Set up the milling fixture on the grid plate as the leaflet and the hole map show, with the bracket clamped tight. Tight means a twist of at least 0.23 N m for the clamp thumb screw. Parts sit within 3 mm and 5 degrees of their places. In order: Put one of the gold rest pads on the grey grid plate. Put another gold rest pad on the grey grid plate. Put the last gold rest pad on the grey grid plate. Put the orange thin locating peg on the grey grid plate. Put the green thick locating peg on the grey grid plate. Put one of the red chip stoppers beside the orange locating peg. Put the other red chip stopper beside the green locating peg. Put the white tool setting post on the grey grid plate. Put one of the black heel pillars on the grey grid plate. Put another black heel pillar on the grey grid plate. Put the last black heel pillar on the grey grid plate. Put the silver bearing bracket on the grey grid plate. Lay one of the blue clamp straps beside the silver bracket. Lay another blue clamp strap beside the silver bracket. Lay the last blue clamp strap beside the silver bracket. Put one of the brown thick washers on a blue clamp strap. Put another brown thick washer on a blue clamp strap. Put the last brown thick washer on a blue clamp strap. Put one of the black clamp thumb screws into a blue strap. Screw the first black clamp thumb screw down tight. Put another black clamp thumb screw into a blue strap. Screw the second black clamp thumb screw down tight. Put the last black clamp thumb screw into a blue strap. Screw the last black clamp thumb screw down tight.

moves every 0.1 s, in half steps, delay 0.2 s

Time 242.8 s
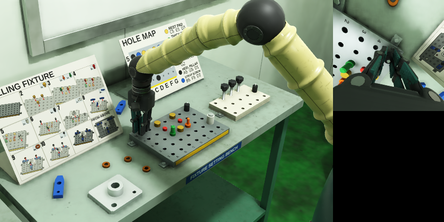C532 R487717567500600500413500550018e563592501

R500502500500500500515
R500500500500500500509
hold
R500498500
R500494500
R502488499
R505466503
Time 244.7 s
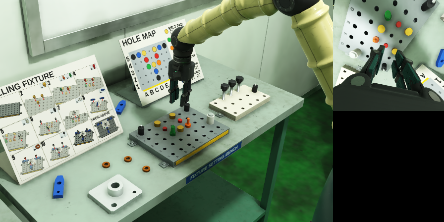C532 R526701595500600500413500550030e587577515

R589498562e543488540
R588500560
R589498562
R591498563e543496540
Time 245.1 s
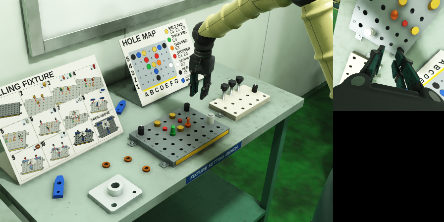C532 R543701607500600499413500550030e595575522

R589498562
R588498560
R589500562
R589500564e543502540
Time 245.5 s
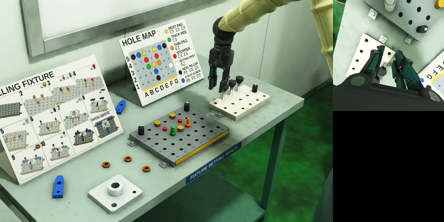C532 R562700620500600499413500550030e605573531

R589498562e538504537
R588498560
R589498562
R589502562
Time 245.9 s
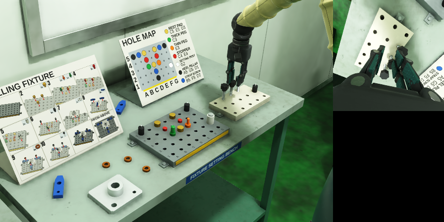C532 R583700636500600499413500550030e619574543

R584506559e538512539
R567514545e526514534
R547520532
R525532516
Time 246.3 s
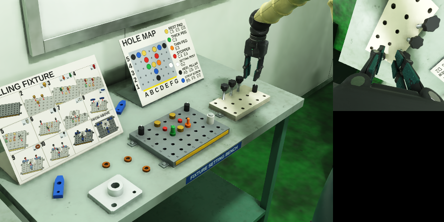C532 R601702648500600499413500550030e628577553

R507536504
R499526498
R499512498
R499502498502500499500
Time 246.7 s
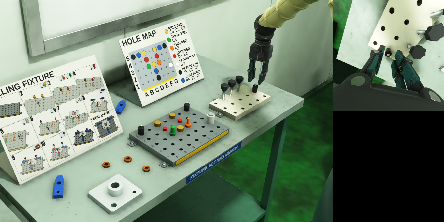C532 R604709651500600499413500550030e629579557

hold
hold
hold
R502516499
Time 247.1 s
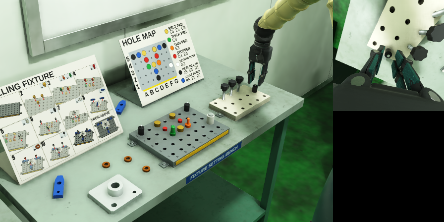C532 R604709651500600500413500550030e629579557

R501534498
R499540498
R500530500
R499514498
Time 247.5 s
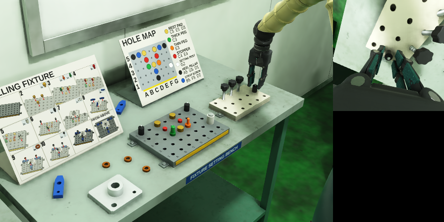C532 R604715651500600500413500550030e628581560

hold
R499498498
R499500498500500500470
R500500500
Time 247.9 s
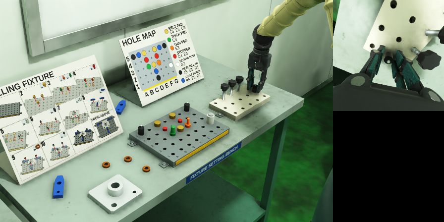C532 R604717650500600500413500550030e628582561

hold
hold
hold
hold
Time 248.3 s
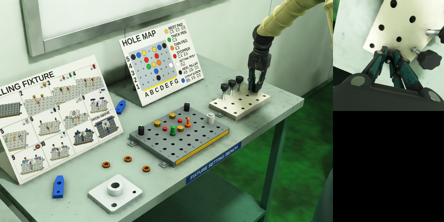C532 R604717651500600500413500550018e628582561

R499478498e494492487
R497454497
R492434488500496500500
R484430473500492500500
R466440454500490500500
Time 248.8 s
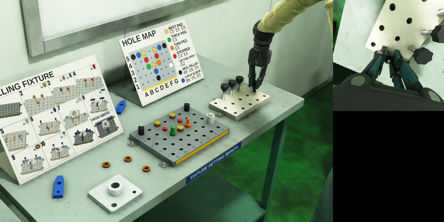C532 R603709650500600500413500549018e629579557

R448458434500488500500e483468440
R439478418499486498500
R435490413499486498500
R435496413498486501500
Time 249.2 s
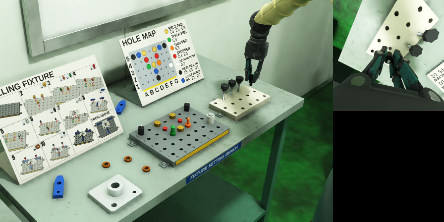C532 R595700639500600501409500543018e628574548

R436498415499488502500e481482449
R436500415498488501500e477484448
R433500411500486500500e477486448
R433498411500486500500e481488449
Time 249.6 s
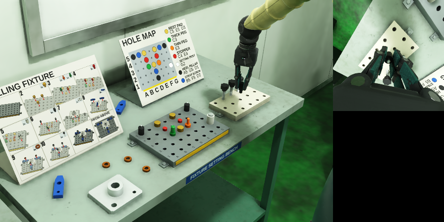C532 R580700618501600500405501532018e622568533

R435498413498488501500e482490451
R435498413498488501500e480490454
R433498413499486502500e480492454
R435498413499486502500
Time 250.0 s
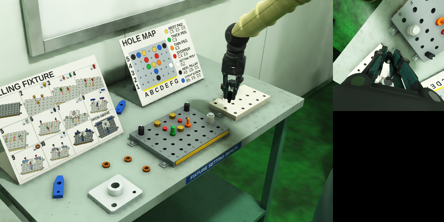C532 R566700599501600500403501523018e617566521

R435500413498486501500
R436500415498486501500
R433500413498486501500e476498455
R433502413501488502500
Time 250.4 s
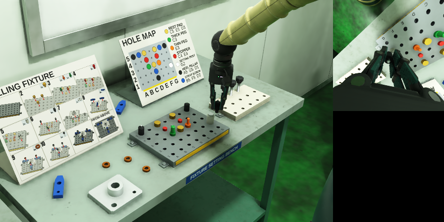C532 R554700583501600500401501514018e613565513

R436508415501488502500
R446522430498488501500
R460536449498490501500e467512495
R478546473498494501500e469514507
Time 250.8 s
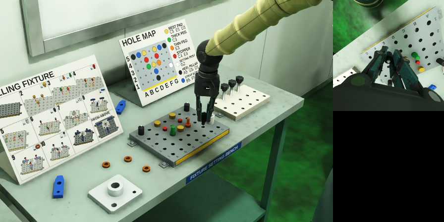C532 R541702564501600501400501504018e608565503

R493544490e476512517
R500528500e487508518
R501512502e494504508
R499504498
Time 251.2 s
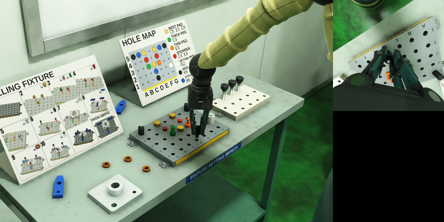C532 R537711559501600500400501500018e601568504

hold
hold
hold
hold
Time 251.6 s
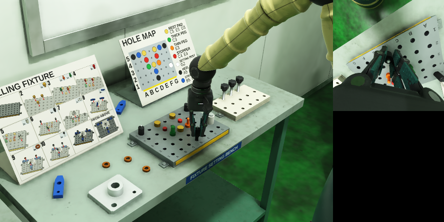C532 R537712559501600500400501500018e600568505

hold
R501500502
R501504504
R501506502
R500508500
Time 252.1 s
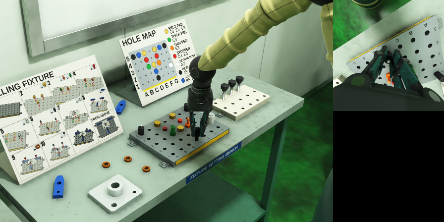C532 R537712559501600500400501500018e600568505

R499508498
R499508498
R500510500
R500508500
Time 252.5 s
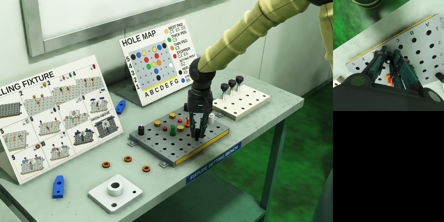C532 R537714559501600500400501500018e599569506

R500508500
R500508500
R500508500
R500508500
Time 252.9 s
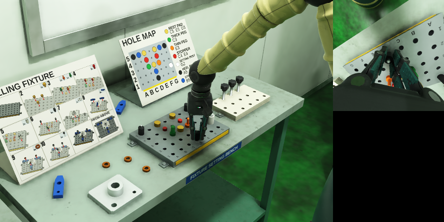C532 R537716559501600500400501500018e598569507

hold
hold
R500502500500500500515
R500502500500500500509
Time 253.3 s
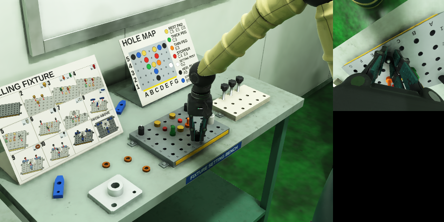C532 R537717559500600500400500500018e598570508

R500500500
hold
R502494499
R502490499
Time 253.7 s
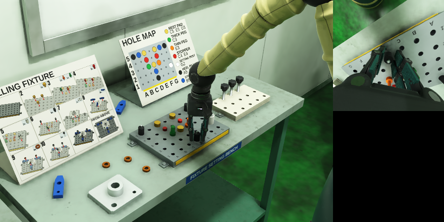C532 R537717560500600500400500500027e598570508

R500474500
R499462498e516488477
R499472498
hold
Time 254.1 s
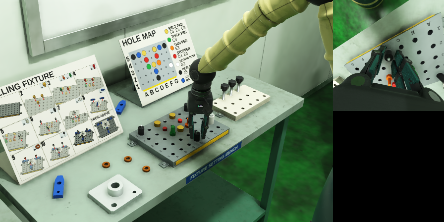C532 R537712560500600500400500500027e601568505

R499500502500500500500
R500500500
hold
R499494498
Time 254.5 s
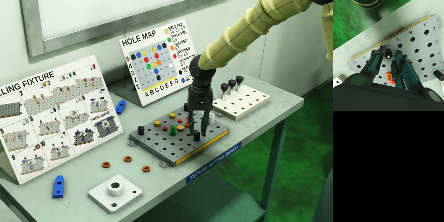C532 R537711560500600500400500500027e601568505

R500486500e500486500
R500474500e498472501
R500464500e499462502
R500458500e502460499
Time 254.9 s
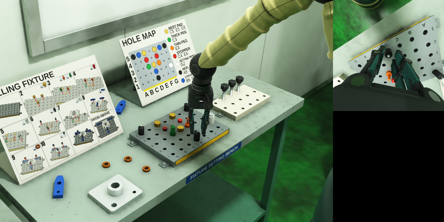C532 R537709560500600500400500500027e601567504

R500448500e507456496
R501448498e507456496
R501454498e501458498
R500460500e498458501
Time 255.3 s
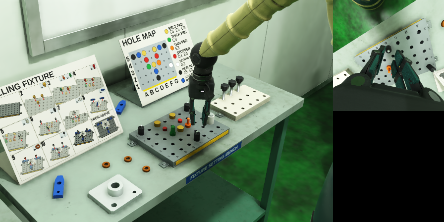C532 R537698559500600500400500500027e602556504

R498460501e499458502
R500456500e500458500
R502458499e500458500
R500458500e500458500
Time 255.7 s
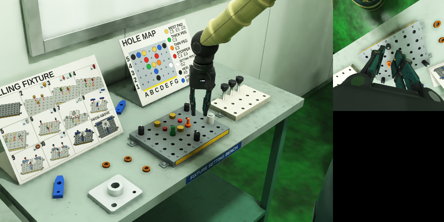C532 R537689560500600500400500500027e602547504

R500460500e498458501
R499458498e500458500
R499456498e500458500
R500456500e500458500
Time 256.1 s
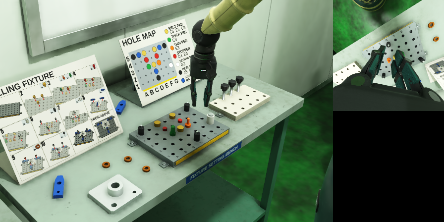C532 R537680560500600500400500500027e602537504

R500458500e500458500
R500460500e500458500
R499460498e498458501
R499458498e500458500
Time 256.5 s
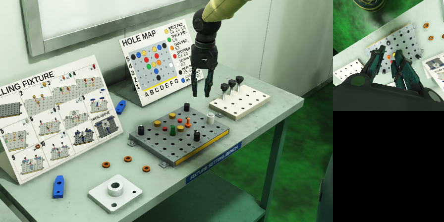C532 R537671560500600500400500500027e602528504

R500458500e500458500
R500458500e500458500
R500460500e498458501
R499466498e495460504
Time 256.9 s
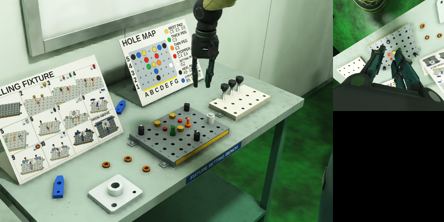C532 R537662560500600500400500500027e602519504

R499476498e493468504
R500486500e497482503
hold
hold
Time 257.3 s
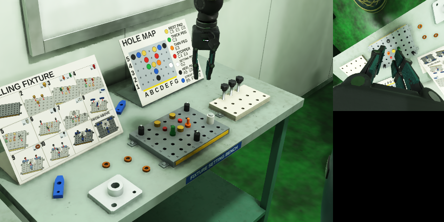C532 R537657559500600500400500500027e601513505

hold
hold
hold
B501500504
B503500516
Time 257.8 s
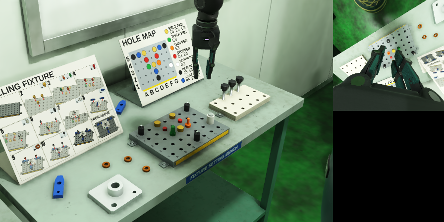C532 R537656560500600500400500500027e601513505

R499500498 B506500533
R494500495 B509500549
B511501559
B511501561
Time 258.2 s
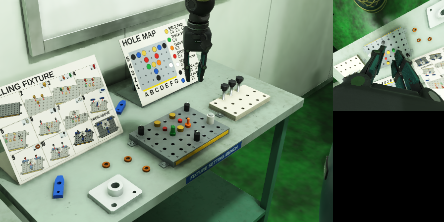C532 R523656550500600500400500491027e592513501

B511501556
B509500545
B506500529
hold
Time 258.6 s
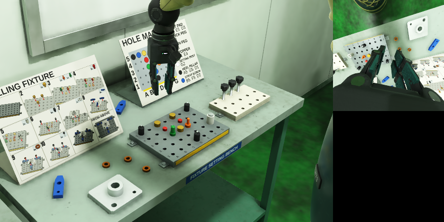C532 R502656530501600500403500476027e579513494

R505498503
hold
hold
hold
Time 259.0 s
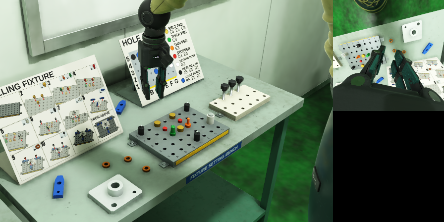C532 R498656526500600500404500473027e575513491

hold
hold
R489522484500500500535
R474548468
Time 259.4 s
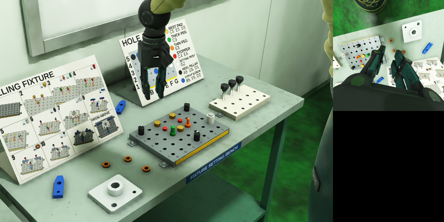C532 R498656526500600500404500473027e575513491

R459572453
R453580447e424542480
R454584442
R454584442
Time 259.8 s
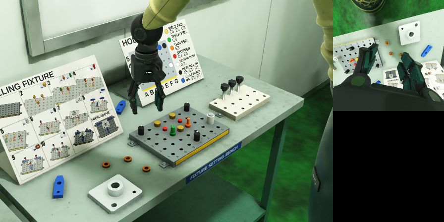C532 R492668519501600500404501473062e566517490

R452584443
R454586442e428558475
R455586444e430562473
R455586446501498502500
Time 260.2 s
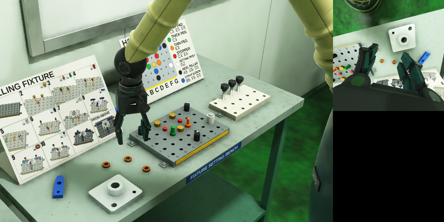C532 R481688505501600500404501473062e545531483

R461582451
R468578461
R481566478
R493548492
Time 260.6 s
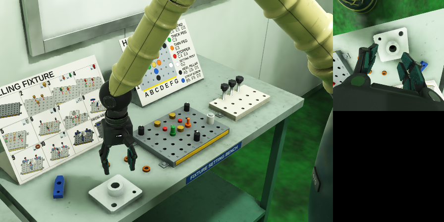C532 R473704496501600500404501472062e535542479

R499526498
R500510500
R500502500
hold
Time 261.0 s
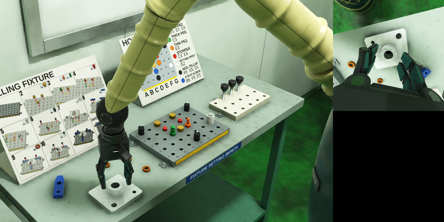C532 R472713494501600500404501472062e528550479

hold
R501518502e489514497
R501534502
R500538500
R499530498
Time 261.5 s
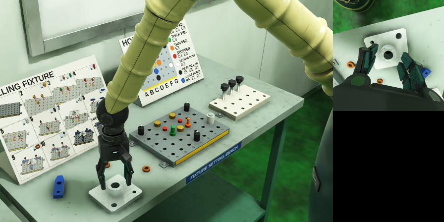C532 R472715494500600500404500472062e527551479

R502514499
R502504499
hold
R500500500500500500460
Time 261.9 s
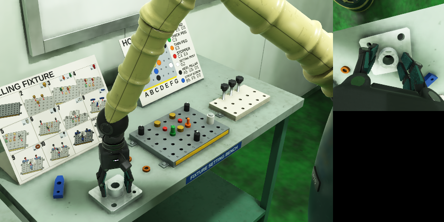C532 R472721494500600500404500472062e523555480

R500500500500500500460
R500500500500500500460
R500500500500500500460
R500500500500500500490
